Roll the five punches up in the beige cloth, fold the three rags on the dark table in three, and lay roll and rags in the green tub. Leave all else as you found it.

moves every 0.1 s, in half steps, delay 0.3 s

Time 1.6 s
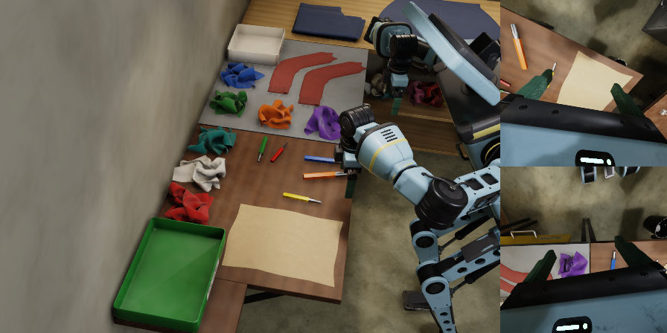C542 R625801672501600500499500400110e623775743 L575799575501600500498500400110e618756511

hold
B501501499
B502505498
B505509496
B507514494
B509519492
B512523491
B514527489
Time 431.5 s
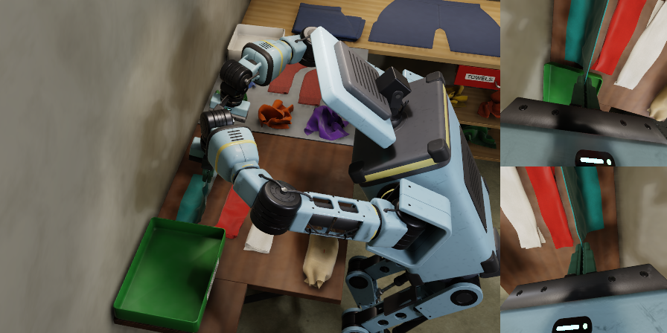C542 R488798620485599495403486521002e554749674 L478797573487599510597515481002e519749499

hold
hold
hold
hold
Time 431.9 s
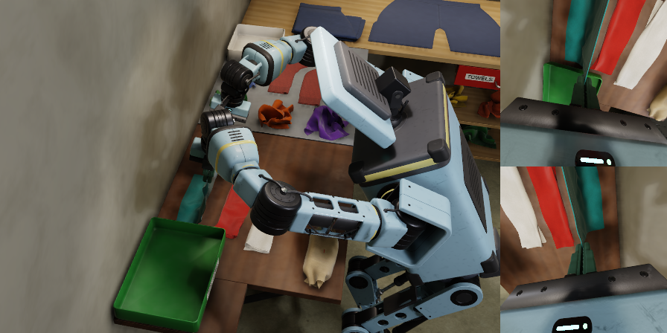C542 R488798620485599495403486521002e554749674 L478797573487599510597514481002e519749499

R496504500 L498504501
R491510501 L492510502
R481518504500500504500 L481518504501500502500
R474524506502500508500 L473524504501500506500
R467530508502500508500 L467530508502500511500
R463534508501500509500e489512490 L465534507502500511500
R459536510502502511500 L460538507502500511500
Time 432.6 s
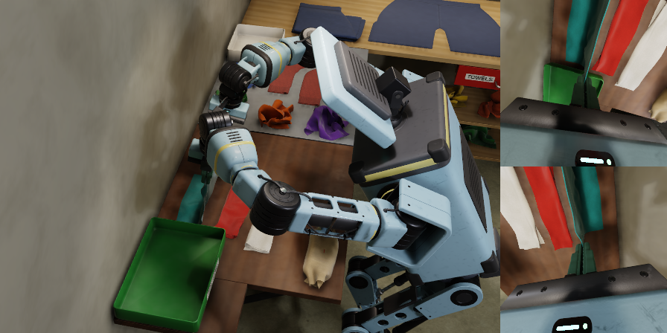C542 R486801620483598495403485521002e553751673 L476800574487599510597515481002e519751499

R459536510504502514500 L458538508503500512500e496512509
R458538508504500514500 L458538508504500514500e494514510
R458540508502500515500 L460538507504500514500
R458540508502500515500 L460540507504500514500
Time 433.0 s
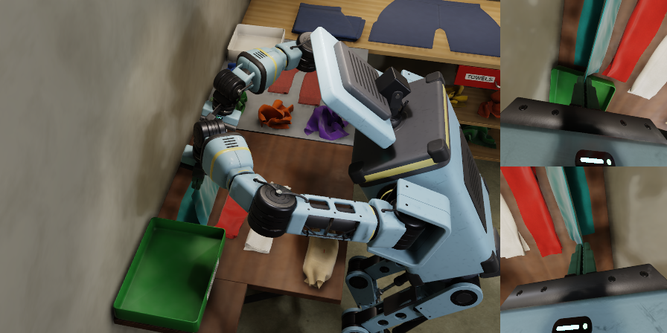C542 R477809622476597497405477521002e551754671 L467808576479597511595523481002e517755502

R461538509504500514500 L460538507502500515500
R463536508503502512500 L461536509501500513500
R464534510502502511500 L463534508502500511500
R467528508502500511500 L469530507503500510500
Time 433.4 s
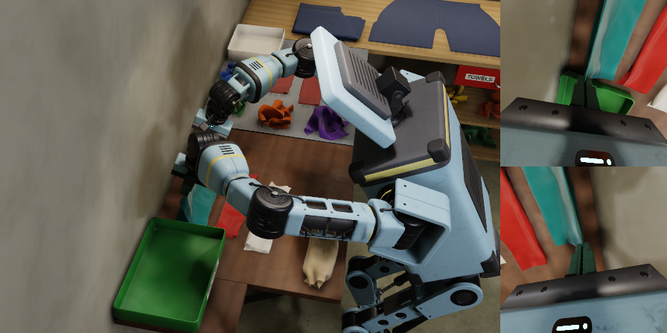C542 R469816624467594498408468520002e549758670 L460815577470595514593532482002e516759503

R475524505503500510500 L475524505503500510500
R484516505 L483514503
R490510503 L489510502
R494506501
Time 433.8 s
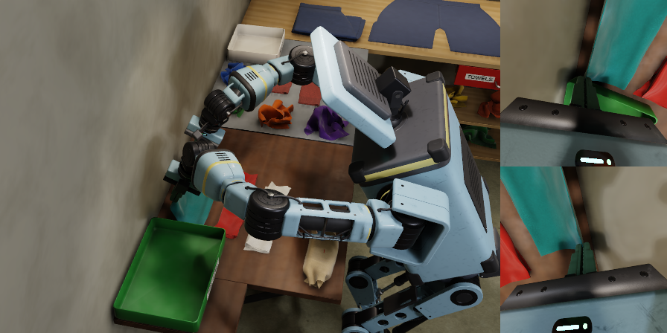C542 R461823625460591500410460520002e547763668 L452823579463592515590539483002e515763507

hold
hold
hold
hold
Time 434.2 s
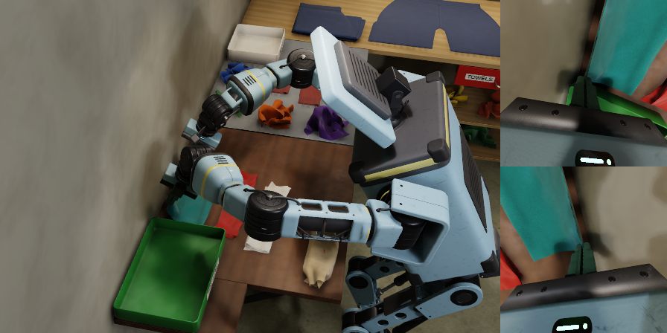C542 R459826626458591501411458520002e547765667 L449825579461591516589542483002e515765508

R504502500 L504504500
R511506498 L511506498
R519512496500500500500 L519512496
R526518494499500498500 L526518497499500498500
R533524492500500496500 L532526495500500496500
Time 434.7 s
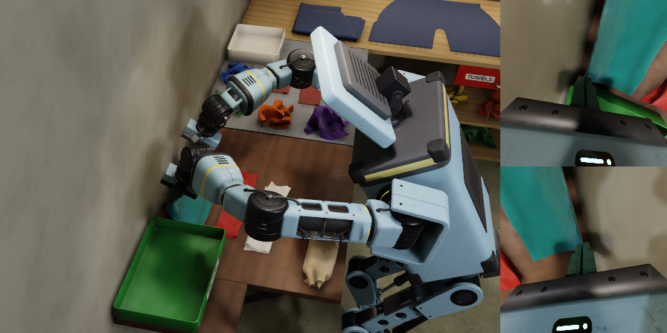C542 R459826626458591501411458520002e547765667 L450825579460591516589542483002e515765507

R535530493499500494500 L535528493499500494500
R536532490498500492500 L536532490498500492500
R535532493498500492500 L537532492498500492500
R534532494499500494500 L535534493499500494500
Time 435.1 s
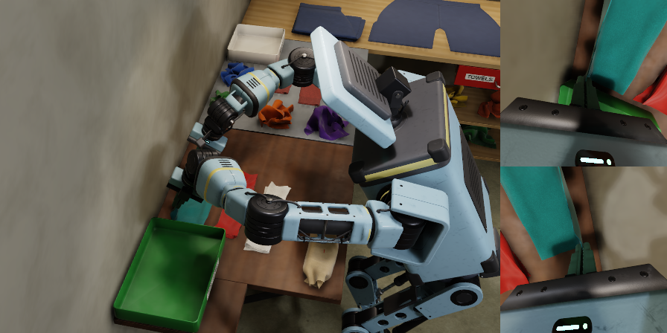C542 R465831625459591500411460520002e548766671 L456830578462591515590540483002e515766503

R531534493499498494500 L531532493499502494500
R526530494 L527528496
R523524496500500496500 L523524496500500496500e500504496
R519516496499500494500 L517518497499500494500
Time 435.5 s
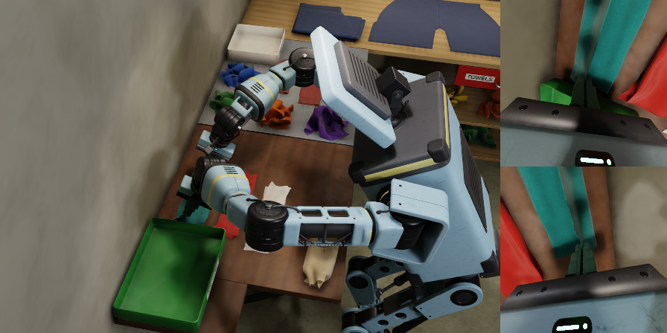C542 R473838623464593499409465521002e549768673 L464837577467593514592535482002e515769501

R512512497 L511510498
R504506500499500498500 L504504500
R502502499 L502502499
hold
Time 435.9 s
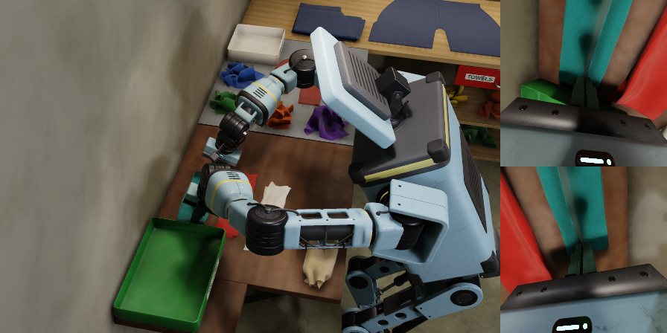C542 R477842622467594498407468520002e550770674 L468841576470595513593532482002e515769500

hold
hold
R500500500500500500522 L500500500500500500522
hold
hold
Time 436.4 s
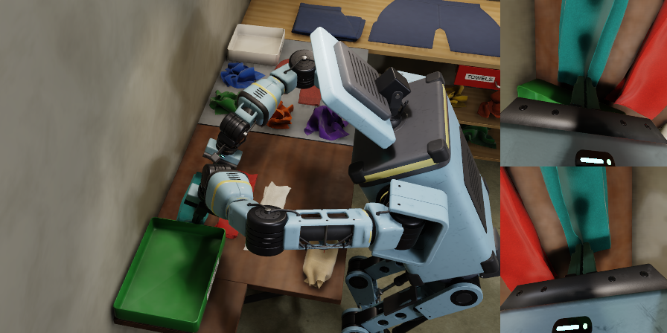C542 R478843622468595498407469520002e550770674 L468842576471595513593531482002e515770500

hold
hold
hold
R503494501 L502494499
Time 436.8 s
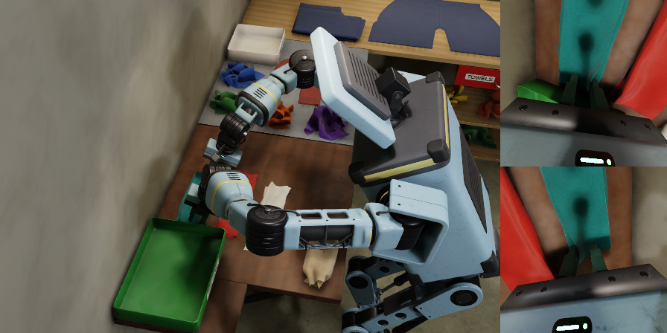C542 R478843622468595498407469520024e550770674 L468842576471595513593531482024e515770500

R506484499 L506484499
R511468498e505472504 L511468498
R514456496e505468504 L514456496
R517444497 L517446497
R519442496 L517440497
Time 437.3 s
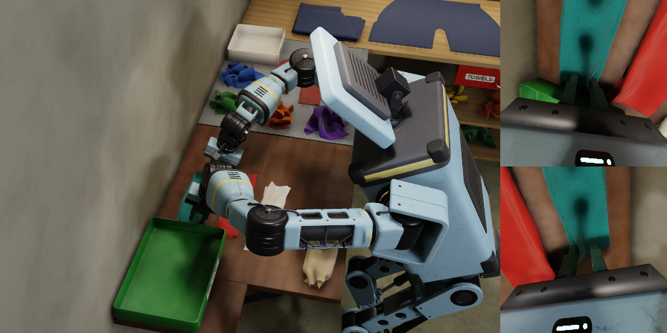C542 R479841622468595498407469521024e550769675 L469839575471595513593531482024e515769499

R514442496 L515442498
R511456496 L512456497e506472494
R506470499 L506470499e505476497
R503482501 L502482499
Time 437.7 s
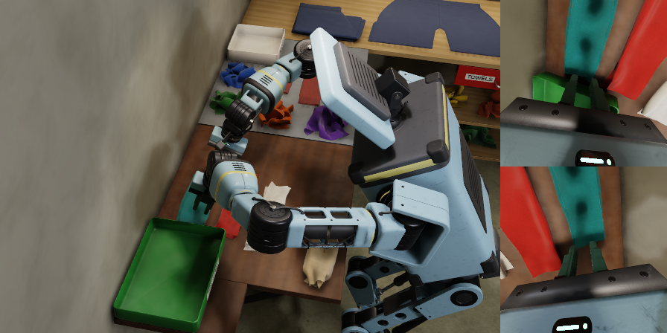C542 R482829621468595498407469521024e552762677 L472827575471595513593532482024e517763496

hold
hold
hold
B499502500
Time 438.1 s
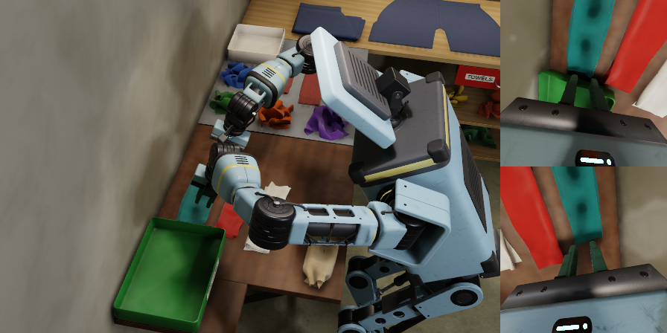C542 R484823621468595498407469520024e553758678 L474822574471595513593531481024e518758495

B496507500
B492513500
B487520500
B484526500
B482531500
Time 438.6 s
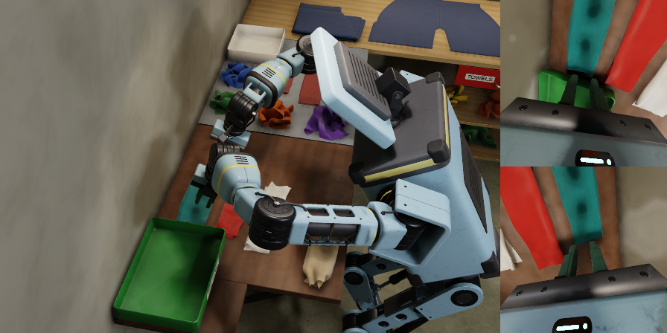C542 R484823620468595498407469521024e554758676 L474822574471595513593531481024e518758494

B480533499
R499500498 B479534499
B480533500
B482530500
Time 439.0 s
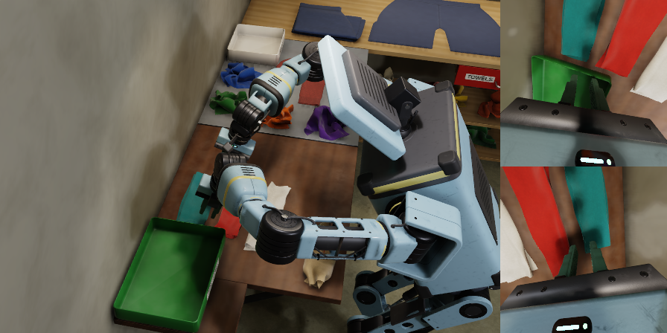C542 R488823608468595498407469520024e558758665 L478822562471595513593531481024e522758483

B484526500
B488521500
B491515500
B495507500
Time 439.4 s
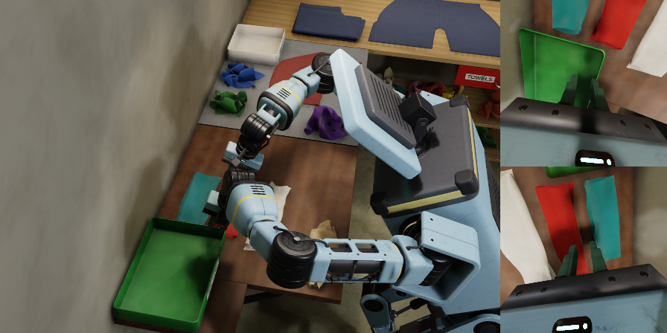C542 R494823592468595498407469521024e564758649 L484822546471595513593531481024e528758467

hold
hold
hold
hold
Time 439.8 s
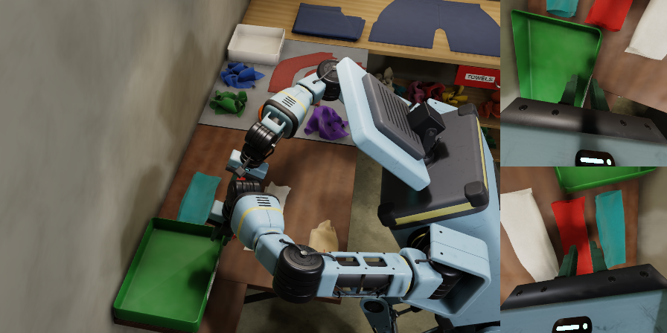C542 R496823584468595498407469521024e566758642 L487822538471595514593531481024e530758460

hold
hold
hold
R519500496 L518500494
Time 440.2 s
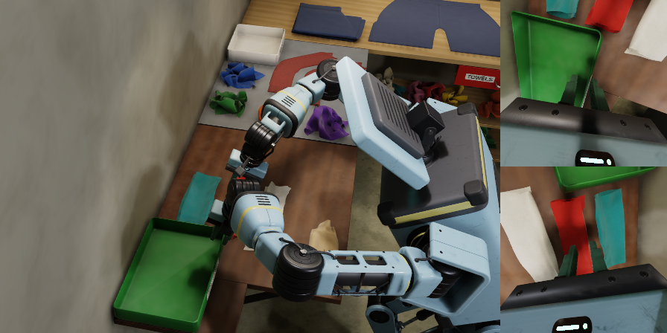C542 R496823585468595498407469521024e566758642 L486822539471595513593531481024e530758460

R539498491501500497500 L538498489499500498500
R559498486500500496500 L556496486500500496500
R572498481499500494509 L569498483499500494509
R578500482499500494500 L576498479499500494500
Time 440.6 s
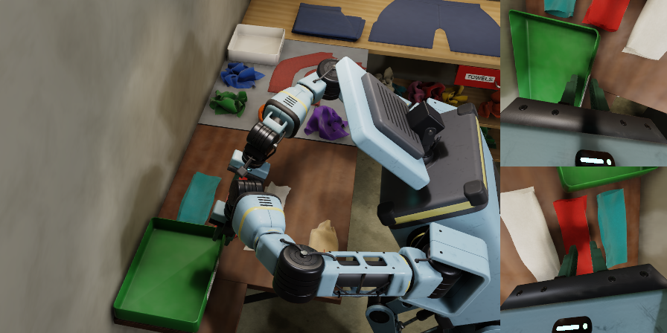C542 R499823585468595498407469521024e567758642 L489822538471595513593531481024e531758459

R578500482499500494514e515486514 L577498481499500494516e511488471
R578504482498500492500e513486511 L577502481498500492500e509490476
R578504480499500491510 L577504481498500492509e510488478
R578506480499500491500 L577506481499500491500
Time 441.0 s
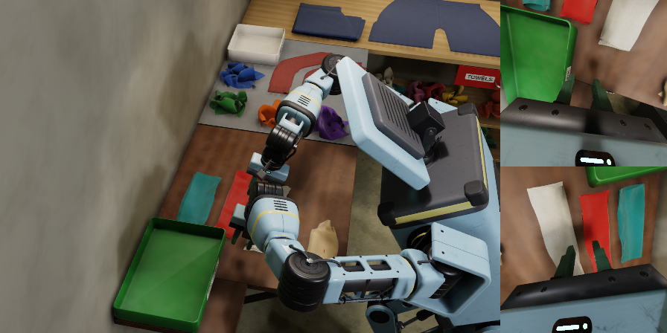C542 R514822581472596497406473521040e570756646 L504821534475596513594527481040e533757453

R579508481499498491510 L576506479498500489511
R578510482498498489500 L576508479497500490500
R578514482498500489513 L577512481497502490512
R578518482498500489500e499500498 L575516482498502489500e505500488
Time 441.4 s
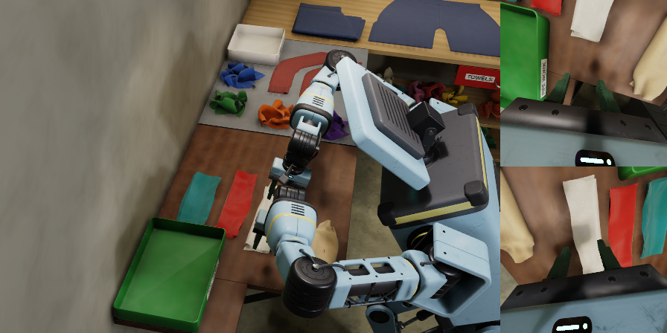C542 R531823577477597497405478521058e572754649 L521822530480597511596522481057e535754448

R577522481498500489508e497500495 L575522482498500489509e500504493
R572528481497500488500e492508493 L572528481497500488500e500508496
R569536483498500485500 L569536483496500486500
R557538487498500485500 L556540486496500486500
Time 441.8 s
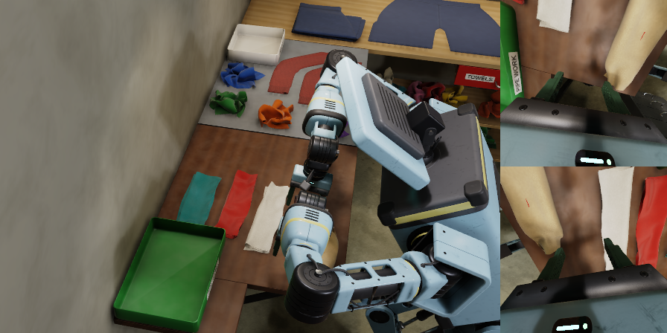C542 R550827573485599495403486521082e572754649 L539826525488599510597514480082e536755444

R543538491497500488500 L542540489497500488500
R526534494498498489500 L526534494498500489500
R516528495 L517528497499500491500
R506516499498500497500 L506516499
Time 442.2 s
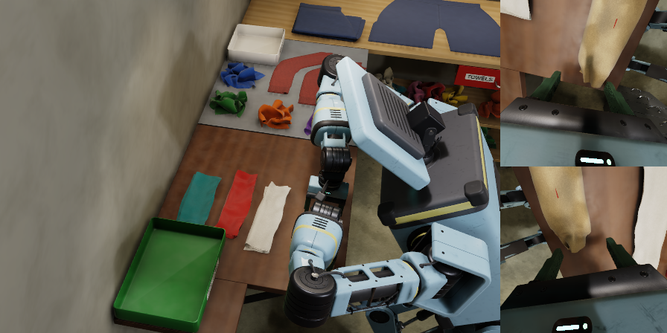C542 R562834570494600494402496521082e570758648 L551833522497600508598505480082e535758444

hold
R500500500 L500500500
hold
R500502500 L502502499
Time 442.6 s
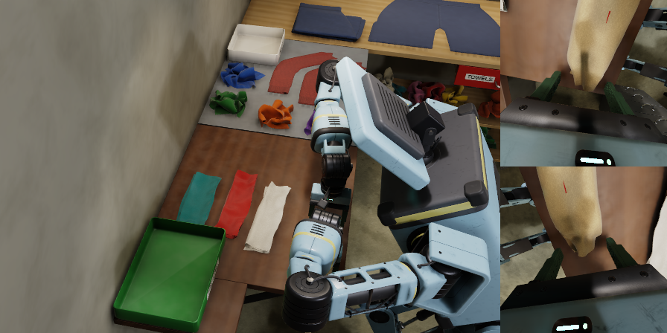C542 R565839569499600493402500520082e569762647 L553837521501600507598500480082e534762445

R504514502 L505514497
R507528505 L509528495
R505536504e496516498 L507536496e495514507
R502534503 L503536498e496516509
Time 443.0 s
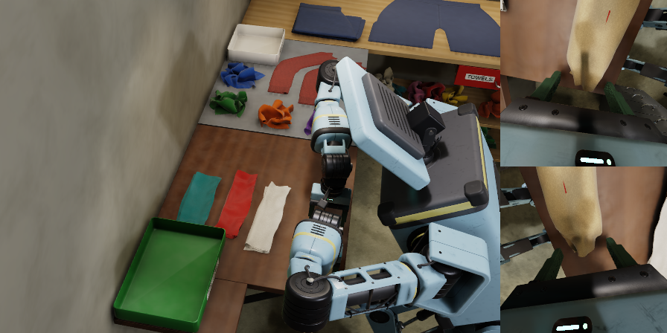C542 R565839569498600493402500520082e569762647 L554838521501600507598500480082e534763445

R501520502 L502522499
hold
hold
L500500500
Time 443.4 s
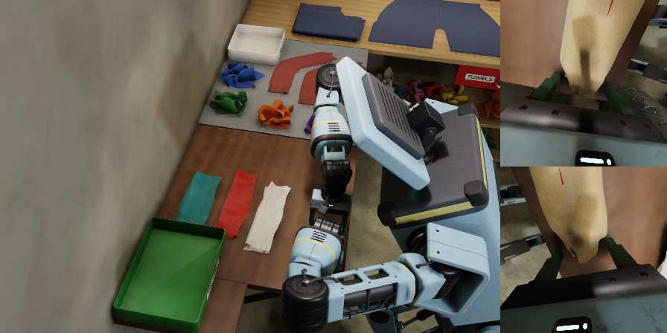C542 R566846570499600493402500520082e568766647 L555845520502600507598500480082e533767446

R500502500
L500502500
R500502500
R500502500 L500504500
R500504500
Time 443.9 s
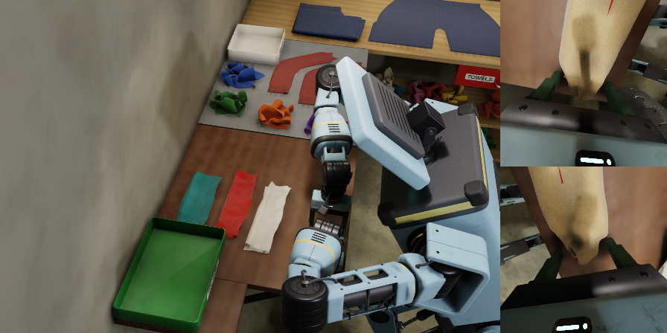C542 R566846570498600493402500520082e568766647 L555845520501600507598500480082e533767446

L500504500
hold
hold
R500504500500500500492 L500502500500500500491
R500502500
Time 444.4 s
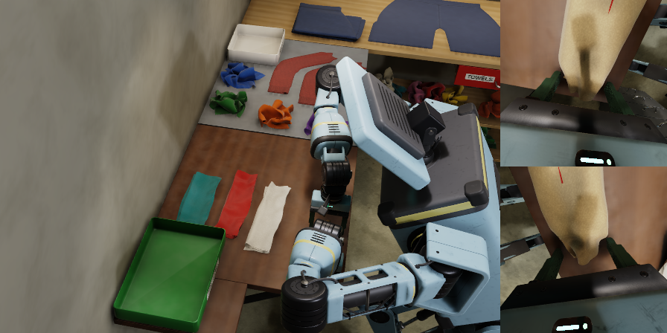C542 R566846570499600493402500520082e568766647 L555846520502600507598500480082e533767446

R500502500501500502500
L498502501
R497502499501500502490 L498502501501500502491
hold
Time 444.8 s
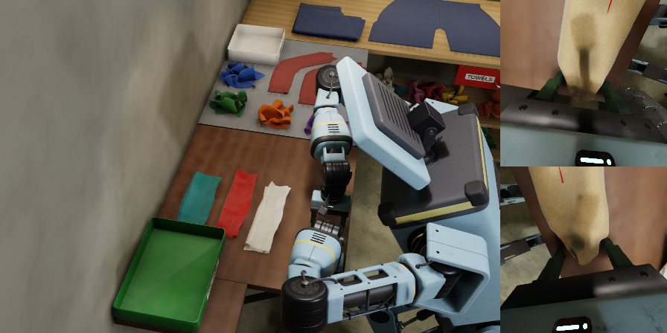C542 R566846570499600493402501520074e568767647 L555846520502600507598499480073e533767446

hold
hold
R497502499498500501491 L497502502498500501490
hold
hold
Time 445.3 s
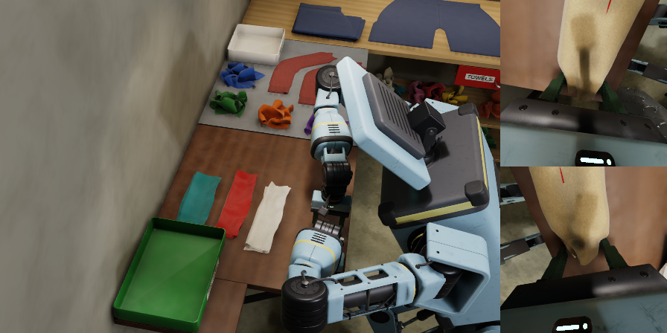C542 R566846570499600493402500520064e568766647 L556846520502600507598499480065e533767446

hold
R498500501501500502490 L497502499503500501491
hold
R498502501
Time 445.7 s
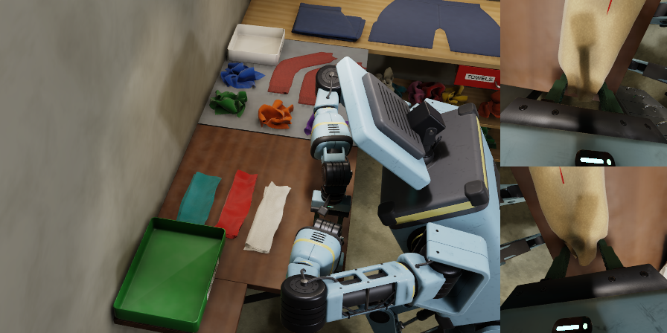C542 R566846570499600493402501520055e568767647 L555846520502600506598499480055e533767446

hold
R500504500500500500490 L498502501498500501490
R500502500
R496502500 L498502501
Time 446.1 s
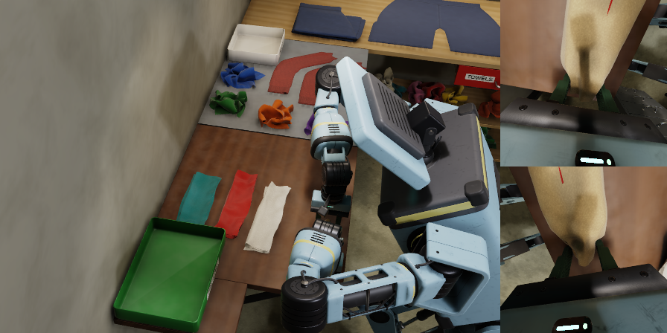C542 R566846570499600493402500520045e568766647 L555846520502600507598499480046e533767446

hold
R497502499500500500490 L500502500501500502490
R497502499500500500490
hold
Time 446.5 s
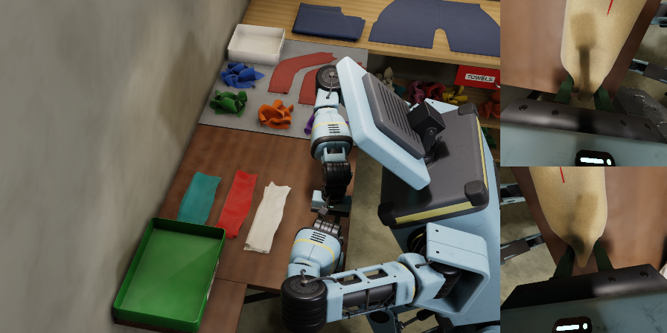C542 R566846570499600493402500520036e568767647 L555846520502600506598499480036e533767446

hold
R498502501499500503491 L497502499500500500490
L497502499500500500490
hold
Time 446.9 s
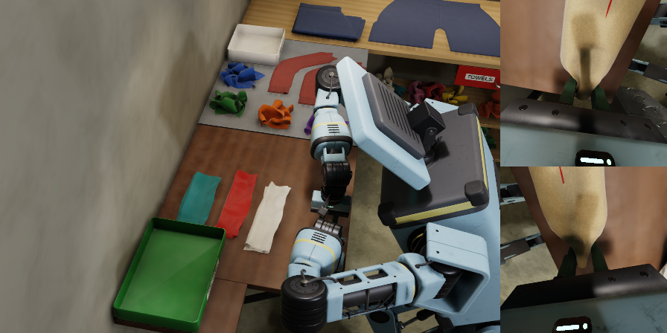C542 R566846570499600493402501520026e568767647 L556846520501600506598500480027e533767446

hold
R498502501500500500491 L498502501500500500493
R498502501500500500491
R498502501500500500503
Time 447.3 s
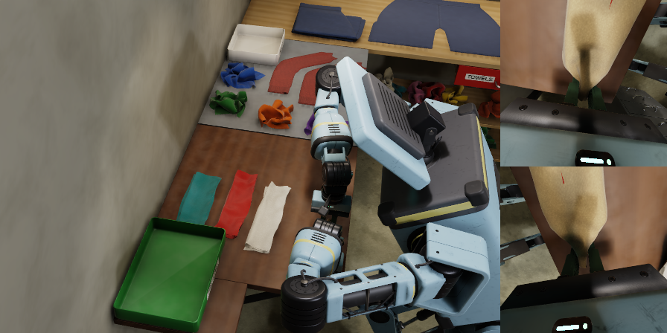C542 R566846570498600493402500520017e568767647 L555846520502600506598500480017e533767446

hold
R500502500500500500495 L500502500500500500495
L500502500500500500495
hold
